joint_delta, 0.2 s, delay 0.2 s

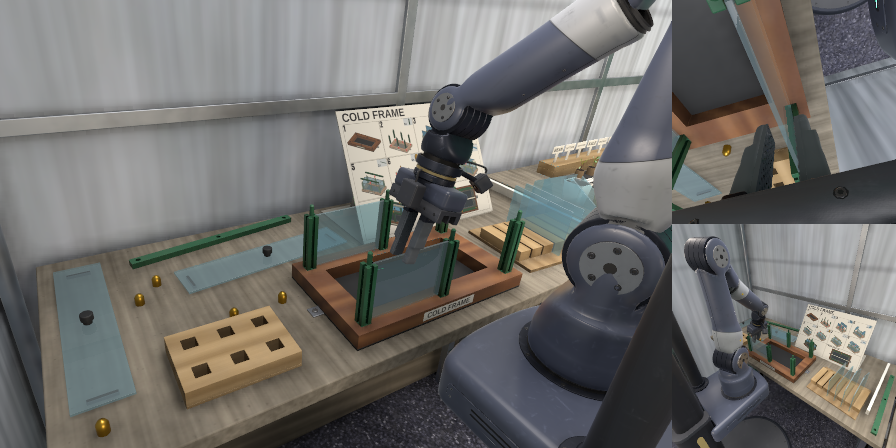R joints -16 7 124 23 45 90, 299 136 145, 1 30 -96, -100 0 -1, 20. Torso joints 535. Base. Camera -154 569 504, 74 -49 -46, -53 -85 6

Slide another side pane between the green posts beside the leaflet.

R652458445460666300500 B500500500
